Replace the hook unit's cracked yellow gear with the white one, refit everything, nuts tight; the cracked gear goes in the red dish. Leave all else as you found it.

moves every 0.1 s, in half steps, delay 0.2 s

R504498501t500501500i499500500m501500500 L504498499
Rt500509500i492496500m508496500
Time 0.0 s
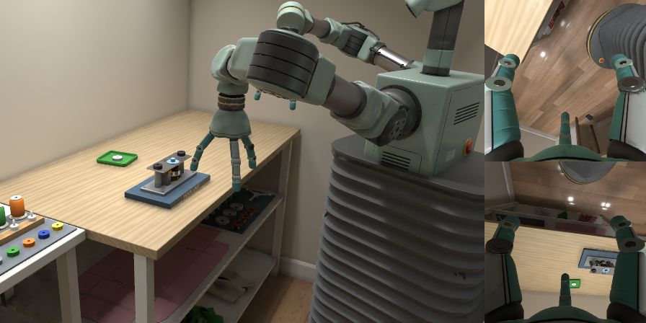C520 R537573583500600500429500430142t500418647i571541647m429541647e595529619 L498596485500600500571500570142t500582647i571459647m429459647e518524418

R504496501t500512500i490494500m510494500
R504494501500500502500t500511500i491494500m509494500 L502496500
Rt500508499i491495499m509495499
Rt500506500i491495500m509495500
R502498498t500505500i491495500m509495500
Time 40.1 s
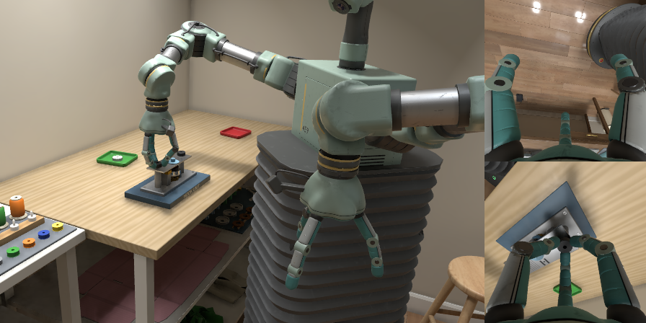C520 R448612536500600500401500487018t500482646i516507646m486508646e467534601 L538596398500600500471500596142t500582647i571459647m429459647e606524384

R504480503500490500500
R502480502
R502488502
hold
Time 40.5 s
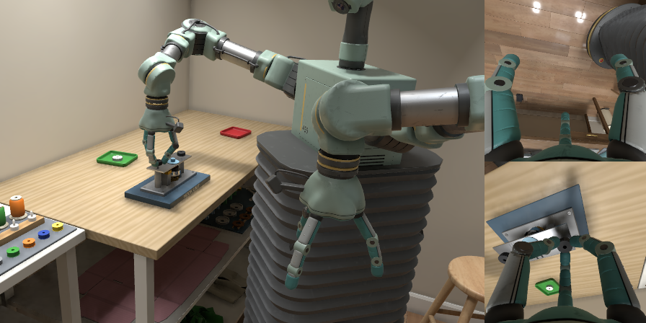C520 R448610536500600500405500469018t500482646i516507646m486508646e467532601 L538596398500600500471500596142t500582647i571459647m429459647e606524384

hold
R502498502
Rm511491493
hold
R502500502
hold
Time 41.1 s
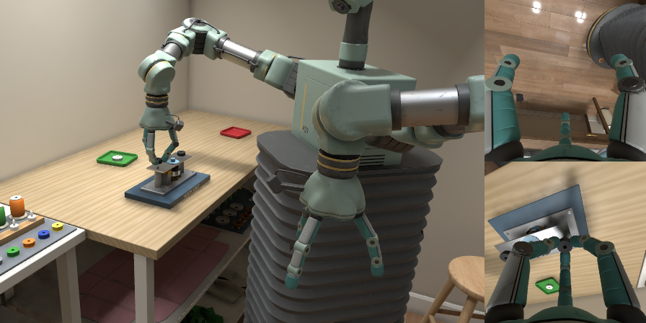C520 R448609536500600500405500469018t500482646i516507646m486508646e467531601 L538596398500600500471500596142t500582647i571459647m429459647e606524384

hold
R486496514500516500500
R465494529500530500500
R436494549500544500500
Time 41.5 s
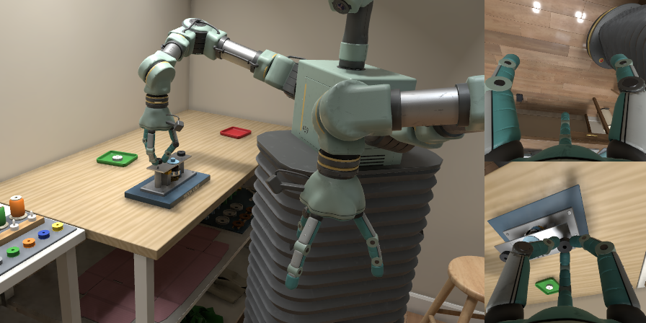C520 R448610536500600500405500469018t500482646i516507646m486508646e467532601 L538596398500600500471500596142t500582647i571459647m429459647e606524384

R414496564500546500500
R400498576500548500500i486491492m511490493
R395502580500546502500
R402520575500546502500
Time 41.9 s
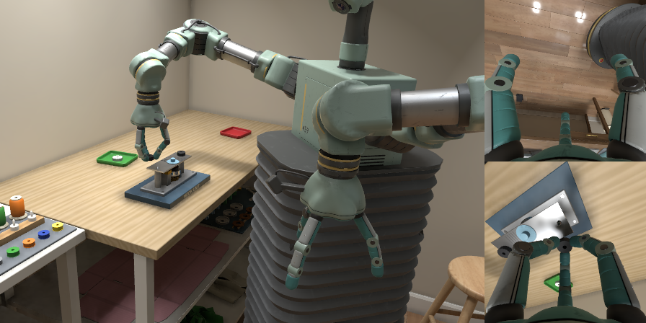C520 R440609542500600500401500489018t500482646i516507646m486508646e468533604 L538596398500600500471500596142t500582647i571459647m429459647e606524384

R414546566500546502500
R436578551500546502500
R454602536502546502500
R475606521502546502500
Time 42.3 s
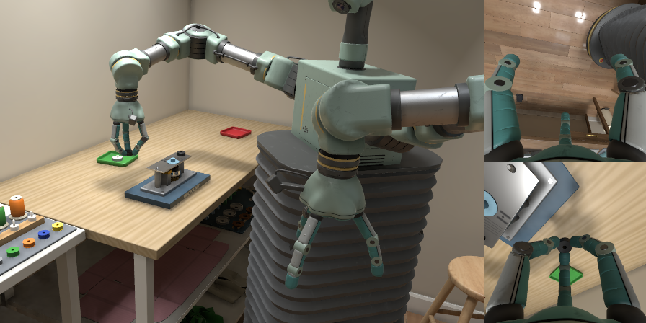C520 R422612554500600500401500516018t500482646i515508646m485507646e468537606 L538596398500600500471500596142t500582647i571459647m429459647e606524384

R488596510500542500500t500511495i489491494m508493495
R497570504500530502500t500513494i488490492m510491494
R502548502t500510496i491493495m506494497
R504524501
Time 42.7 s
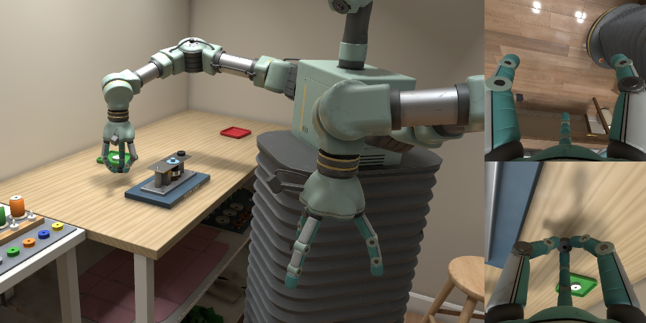C520 R416629559500600501409500542018t500482646i515508646m485507646e465548604 L538596398500600500471500596142t500582647i571459647m429459647e606524384

hold
Rt500511495
hold
Ri491492495m508494496
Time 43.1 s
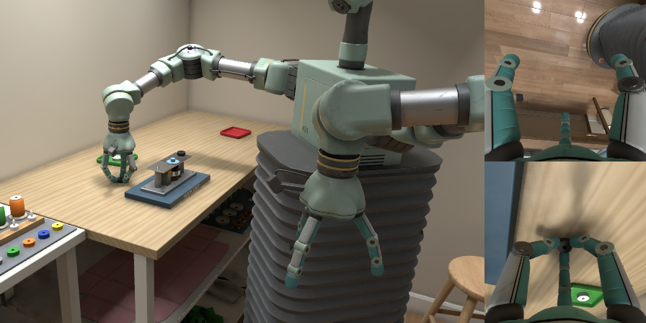C520 R416636559500600500412499548019t500482646i515508646m484507646e465552604 L538596398500600500471500596142t500582647i571459647m429459647e606524384

Rm509494495
Rt500506498i495496498m505497498
Rt500499500i499500500m500499500
Rt500498500i501501500m498500500
Rt500497500i502501500m497501500
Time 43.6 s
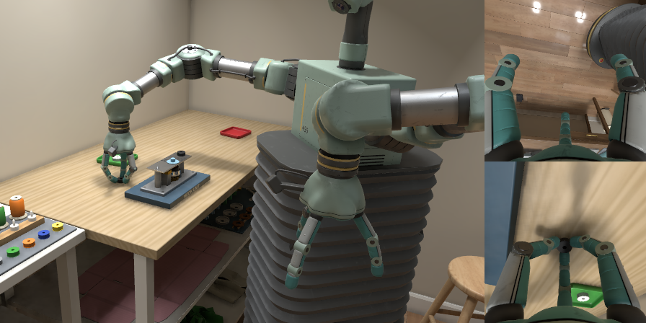C520 R416636559500600500412499548019t500482646i515508646m484508646e465552604 L538596398500600500471500596142t500582647i571459647m429459647e606524384

Rt500497500i503501500m497502500
Rt500497500i504502500m497502500
Rt500497500
hold
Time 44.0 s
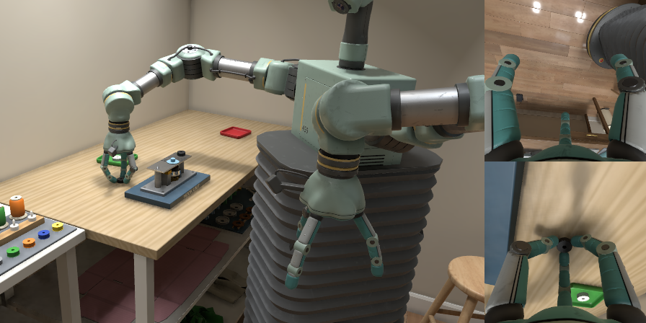C520 R416636559500600500412499548024t500479646i517509646m482508646e465552604 L538596398500600500471500596142t500582647i571459647m429459647e606524384

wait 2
R502488502t500498500i501501500m498502500
R500472502500502500500i502501500m498503500
R504446503500512500500
R512418502500524500500i501501500
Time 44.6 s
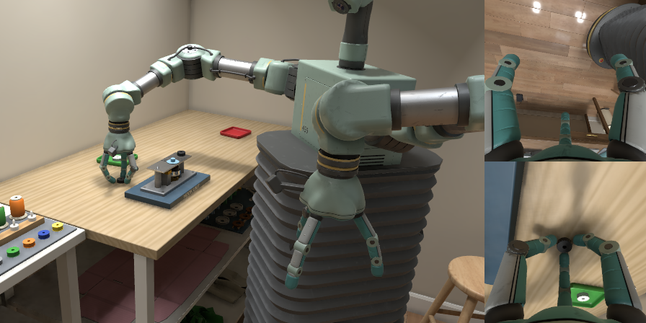C520 R416635559500600500412499548031t500476646i521511646m479510647e465551604 L538596398500600500471500596142t500582647i571459647m429459647e606524384

R530400504500536500500
R551394507500542500500
R575406513500544500500
R597424514498544500500
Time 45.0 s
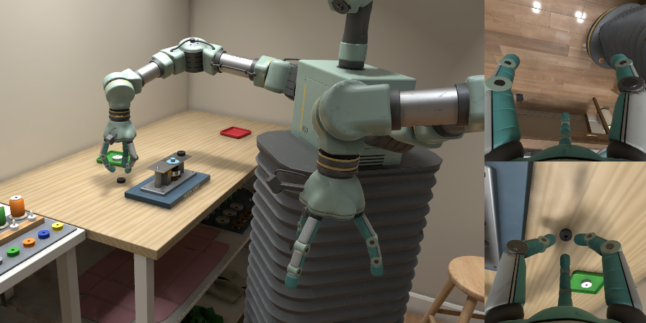C520 R418624559500600501418499557035t500474646i522512647m478513647e466545606 L538596398500600500471500596142t500582647i571459647m429459647e606524384

R613448518498544500500
R622466520500544498500
R627480518500544498500e546492561
R625490518500544498500e543498555
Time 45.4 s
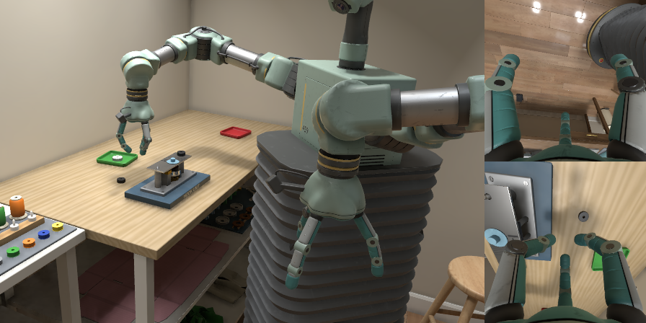C520 R432611561499600500435499576035t500474646i522512647m478513647e473538617 L538596398500600500471500596142t500582647i571459647m429459647e606524384

R615496517500546498500
R597498514500546498500
R569498510500560500500
R540498506500586500500
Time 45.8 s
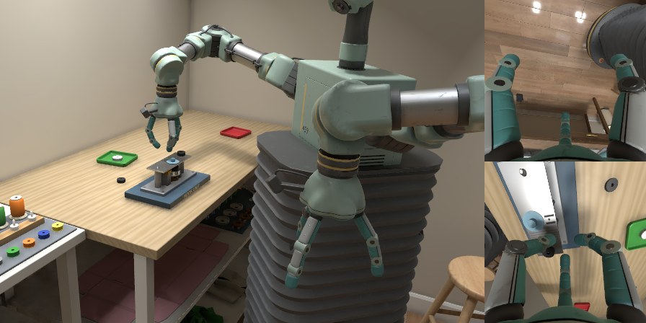C520 R452609564500600500456499590035t500474646i522512647m478513647e481537627 L538596398500600500471500596142t500582647i571459647m429459647e606524384

R516498504498612500500
R506498503498628498500
R502500502498632500500
R502498500500632500500e496510499
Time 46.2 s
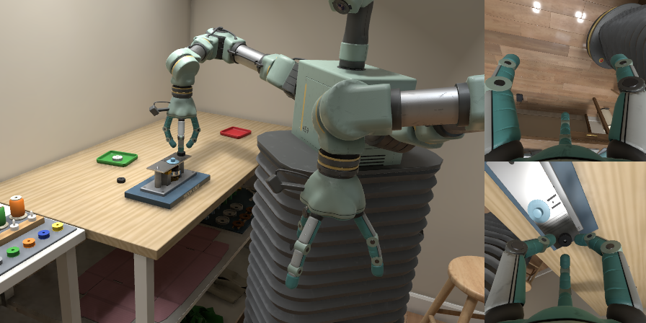C520 R461608565500600500499500600035t500474646i522512647m478513647e484540631 L538596398500600500471500596142t500582647i571459647m429459647e606524384

R502498500500632500500
R502498500500632500500
R502498500500634500500
R502498502500634500500
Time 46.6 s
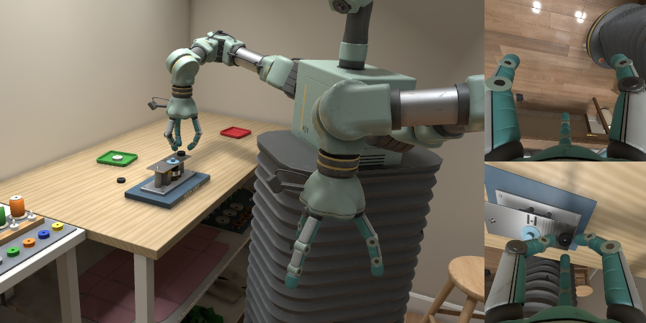C520 R461609565500600500568500573035t500474646i522512647m478513647e484542632 L538595398500600500471500596142t500582647i571459647m429459647e606524384

R502498502500634500500e498512500
R502498502500632500500
R502498500500632500500
R500498500500632500500
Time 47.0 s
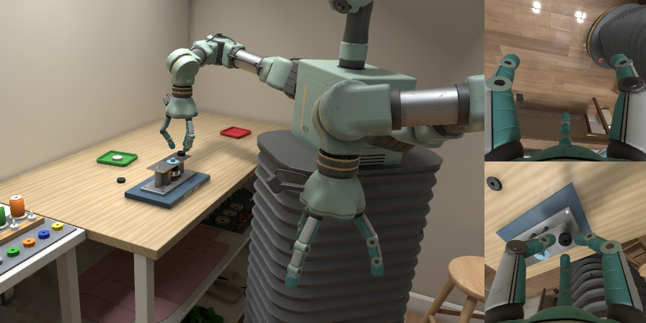C520 R461609565500600500600500505035t500474646i522512647m478513647e484545632 L538596398500600500471500596142t500582647i571459647m429459647e606524384

R502498500500634500500
R502498502500634500500e496512497
R502498502500634500500
R502498502500632500500
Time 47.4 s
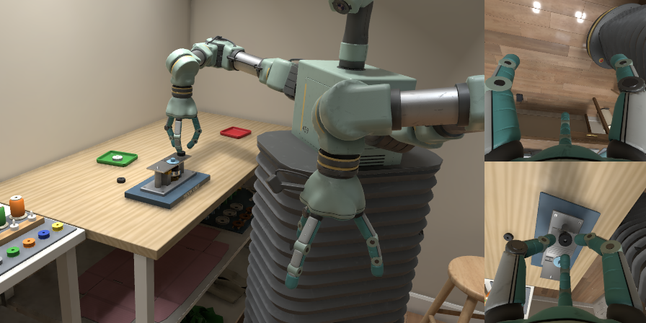C520 R461609565500600500575500434035t500474646i522512647m478513647e483547632 L538596398500600500471500596142t500582647i571459647m429459647e606524384

R502498500500632500500
R502498500500632500500
R500498500500610500500
R502498500500570500500
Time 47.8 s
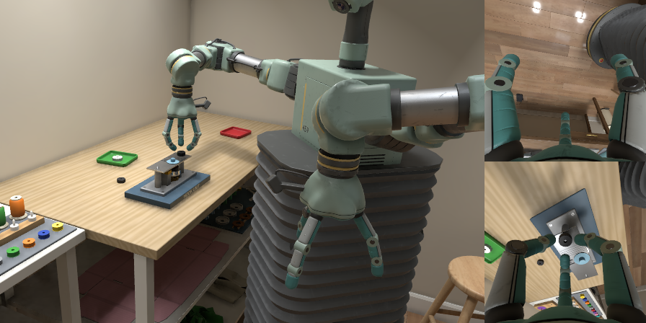C520 R461609565500600500508500400035t500474646i522512647m478513647e483550632 L538596398500600500471500596142t500582647i571459647m429459647e606524384

hold
hold
hold
hold
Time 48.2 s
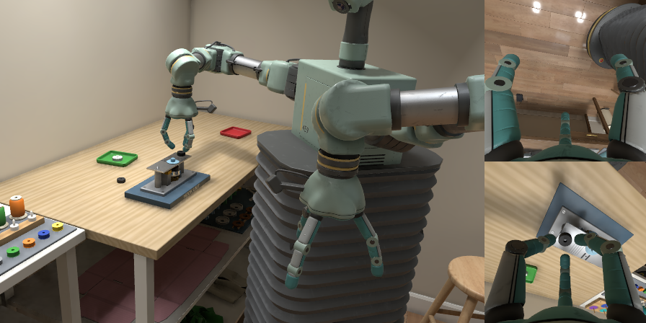C520 R461609565500600500460500408035t500474646i522512647m478513647e483552632 L538596398500600500471500596142t500582647i571459647m429459647e606524384

R502502502500512500500e500496500
R502506502500524500500
R502512502500524500500
R502516502
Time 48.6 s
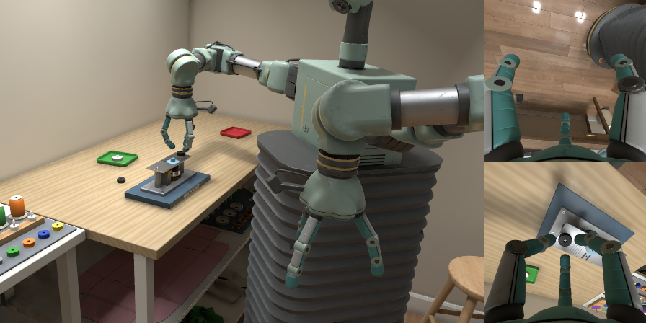C520 R461609565500600500457500410035t500474646i522512647m478513647e483552632 L538596398500600500471500596142t500582647i571459647m429459647e606524384

R502520502500506502500
R502518502t500504500i496498500m504498500
R502512500500500500500t500512500i490494500m510494500
R502504500500498500500i490494500m510494500
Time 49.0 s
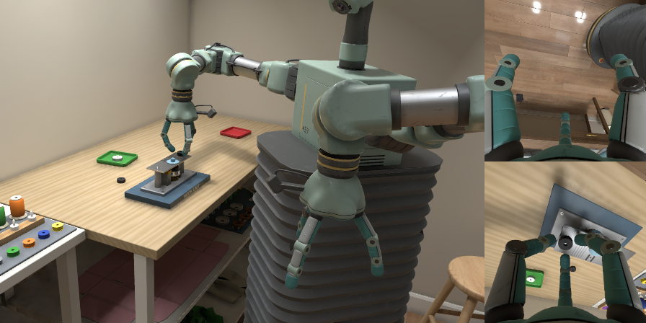C520 R461612566500600500449500414035t500474646i522512647m478513647e483553632 L538596398500600500471500596142t500582647i571459647m429459647e606524384

Rt500511500i490494500m510494500
Rt500502498i495498497m504498497
R502500502500498500500t500507495i490494493m510495493
Rt500512492i484491489m516491489
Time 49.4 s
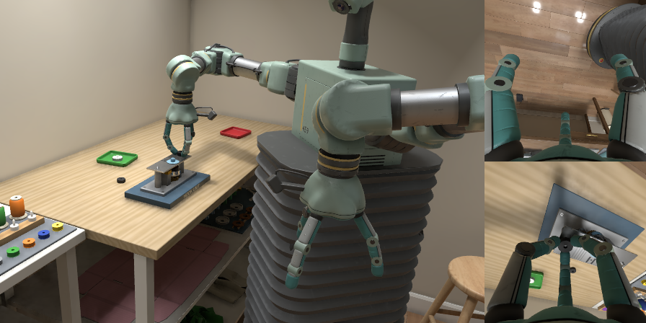C520 R461613565500600500449500414019t500483648i516509648m484509648e483553632 L538596398500600500471500596142t500582647i571459647m429459647e606524384

Rt500508496i490494494m510495494
Rt500507497
R502496500498476500500
R500496500498436500500
R500496500500396500500
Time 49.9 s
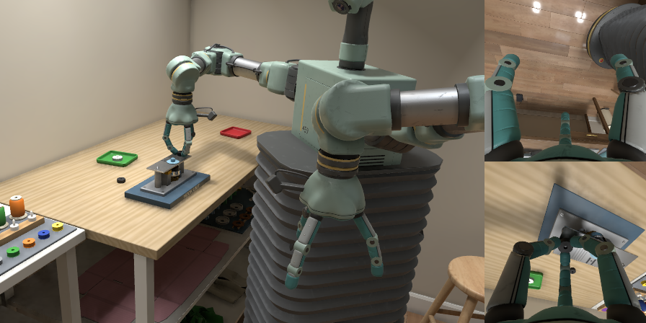C520 R461613566500600500450500414019t500483646i515509646m485509646e483554632 L538596398500600500471500596142t500582647i571459647m429459647e606524384

R500496502500374500500
R502496500500366502500e500478498
R502496500500366500500
R502496500500366500500t500507496i489493494m511495494
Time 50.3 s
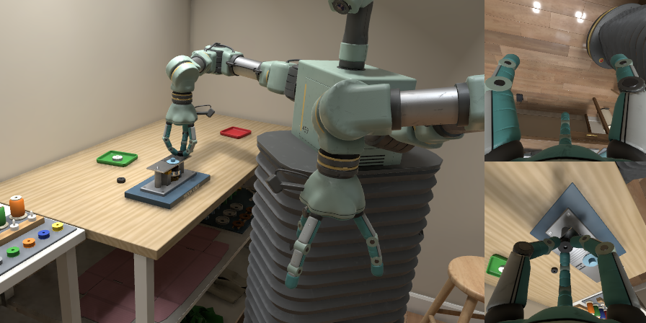C520 R461613566500600500495500400019t500483646i515509646m484508646e483552632 L538596398500600500471500596142t500582647i571459647m429459647e606524384

R502496500500366500500i490494495m510495495
R502496500500364500500
R502496500500364500500t500508496i489493494m512494494
R502496500500364500500t500510496i487492493m513494493
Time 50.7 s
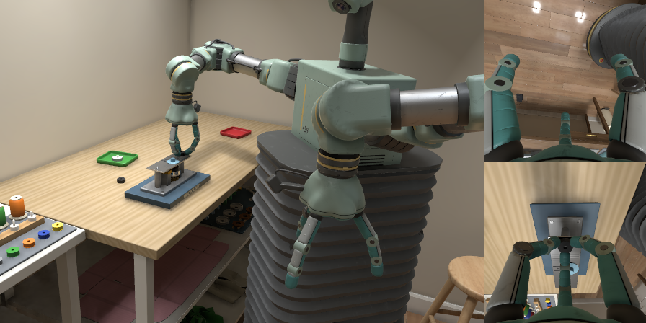C520 R461613566500600500566500425019t500483646i515509646m484508646e483549632 L538596398500600500471500596142t500582647i571459647m429459647e606524384

R502496502500366500500t500508496i489493494m512495494e500480498
R502496502500366500500t500507497i491494495m510496495
R502496500500366500500
R502496500500364500500
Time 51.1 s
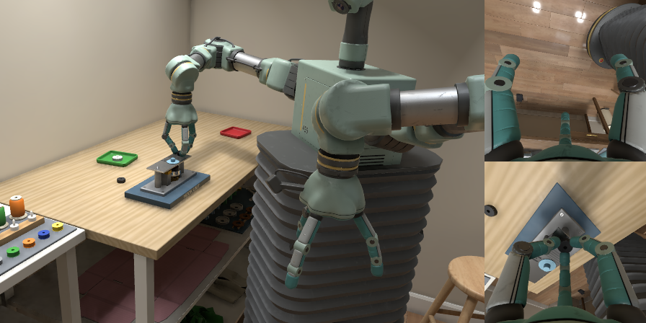C520 R461613565500600500600500493018t500483646i515508646m484508646e483547632 L538596398500600500471500596142t500582647i571459647m429459647e606524384

R502496502498364500500
R502496502498364500500e501482496
R502496502500366500500t500508497i490494495m511495495
R504496503500366500500t500509496i488493494m512494494
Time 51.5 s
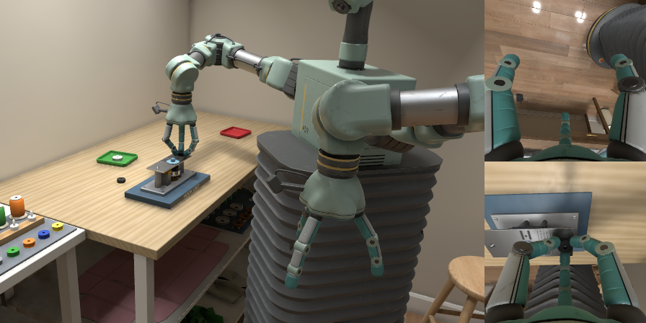C520 R461613565500600500576500565019t500482646i515508646m484508646e483544631 L538596398500600500471500596142t500582647i571459647m429459647e606524384

R504496501500364500500t500508497i490494495m511495495
R504498503500364500500i491495495m510496495
R502496502500364500500t500508496i490494494m510495495e499480494
R502496502500366500500t500510495i488493493m512494494
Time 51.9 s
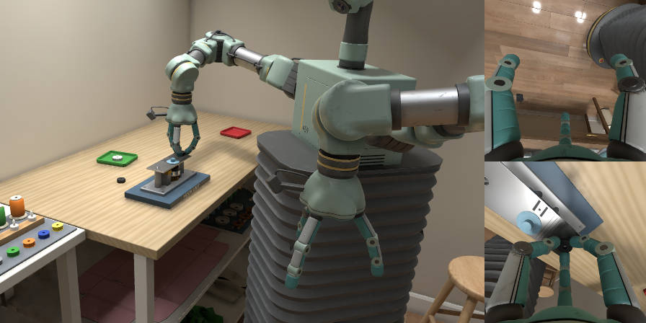C520 R461613565500600500508500600019t500482646i515508646m484508646e483541631 L538596398500600500471500596142t500582647i571459647m429459647e606524384

R502496502500366500500t500511495i486493492m513493493
R502498502500366500500i486492492m514493493
R502496502500364500500t500511495
R502496502500364500500
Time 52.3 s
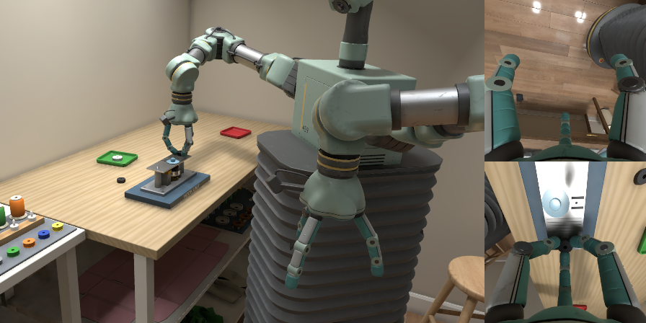C520 R461613565500600500436500576018t500482646i515508646m485508646e483539630 L538596398500600500471500596142t500582647i571459647m429459647e606524384

R502496502500364500500
R502496502500386500500e500498500
R502498502500424500500t500509496i488494494m511494494
R502498502500460500500t500505498i494497497m506497497
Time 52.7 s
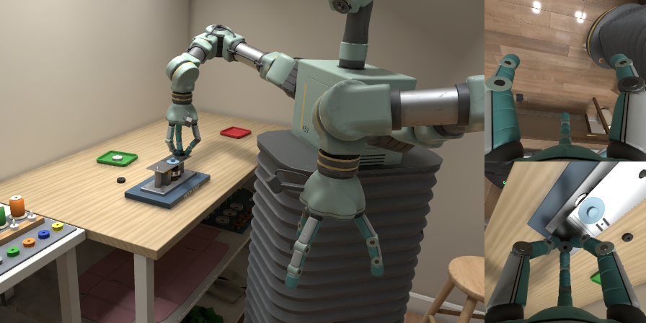C520 R461613565500600500400500509018t500483646i515508646m485508646e484537630 L538596398500600500471500596142t500582647i571459647m429459647e606524384

R502496502500482500500t500499500i500499500m501500500
R502496502500516500500t500498500i501500500m499501500
R502498502500566500500t500497500i502501500m498501500
R502498502500610500500t500497500i503501500m497502500
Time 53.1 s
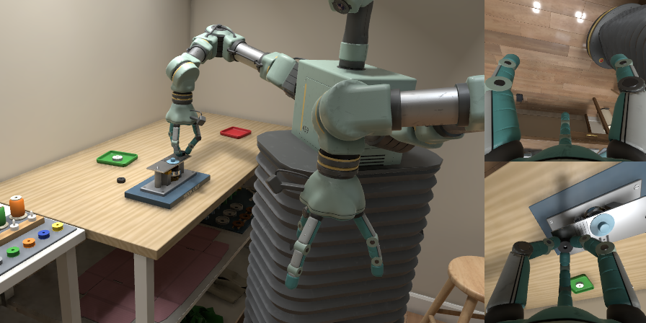C520 R461613565500600500403500474020t500482646i516508646m484508646e484537630 L538596398500600500471500596142t500582647i571459647m429459647e606524384

R502498502500636500500
R502498502500642500500i502501500m498501500
R502498502500644500500t500498500i502502500m498501500
R502498500500644502500m498501500e498514502
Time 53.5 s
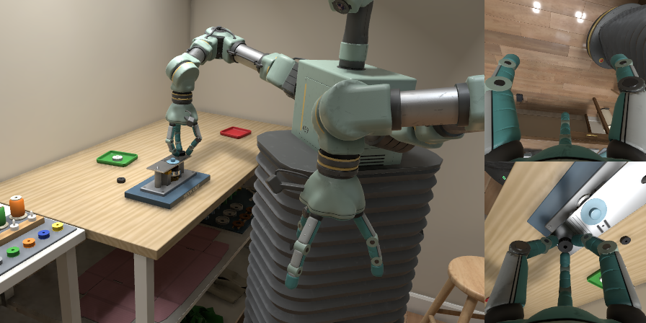C520 R461613565500600500403500522026t500478646i519509646m482510646e483539630 L538596398500600500471500596142t500582647i571459647m429459647e606524384

R502498500500646502500i501502500m498501500
R502498500500646500500t500499500
R502498502500646500500m499501500
R500498502500644500500
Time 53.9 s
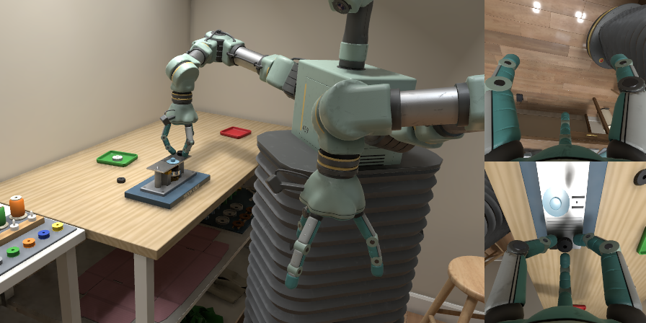C520 R461613565500600500451500587031t500477646i521511646m480511646e483542631 L538596398500600500471500596142t500582647i571459647m429459647e606524384

R502498502500644500500e498512500
R502498500500644500500
R502498500500646500500
R502498500500646500500
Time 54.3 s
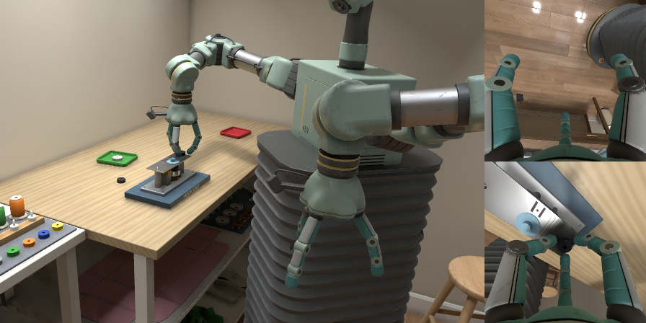C520 R461613566501600500532500595032t500476646i521512646m479512646e483545632 L538596398500600500471500596142t500582647i571459647m429459647e606524384

R502498500500646502500
R502498502500644500500
R502498502500644500500
R502498502500644500500e498514500
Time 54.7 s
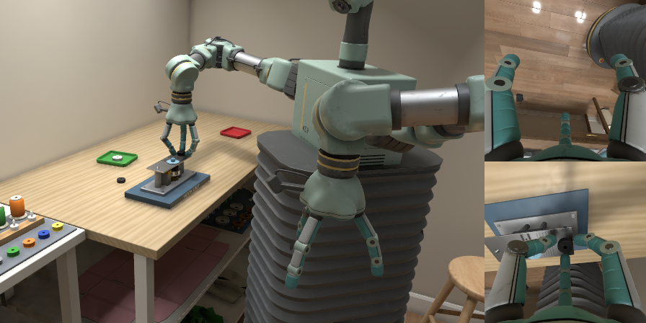C520 R461613565501600500592500539032t500476646i521512646m479512646e483548632 L538596398500600500471500596142t500582647i571459647m429459647e606524384

R502498500500644500500
R502498500500644500500
R502498500500646500500
R502498500500646500500
